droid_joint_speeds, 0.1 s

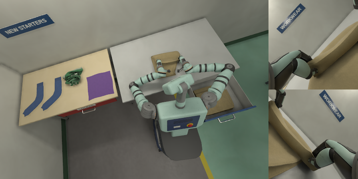R joints 96 73 -77 128 43 -86 118, 626 -160 837, 50 2 -86, 86 4 50, 2, tips 12 36 102, 14 51 105, 4 50 104. L joints 82 39 -53 115 46 -117 113, 636 46 838, 50 2 -87, -87 -3 -50, 0, tips 11 -36 102, 18 -49 105, 4 -49 105. Torso joints 80. Base. Camera -79 230 1986, 38 8 -92, -13 -98 -14

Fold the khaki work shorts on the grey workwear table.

[0.08, 0.01, 0.02, -0.05, 0.28, 0.07, -0.12, 1.00, -0.020, -0.150, 0.070, 0.000, 0.080, 0.040, 0.000, 0.040, 0.030, 0.01, -0.03, 0.11, -0.02, 0.24, -0.10, -0.01, 1.00, -0.010, 0.130, 0.070, 0.010, -0.090, 0.050, 0.000, -0.050, 0.020, 0.000, 0.000, 0.000, 0.00]
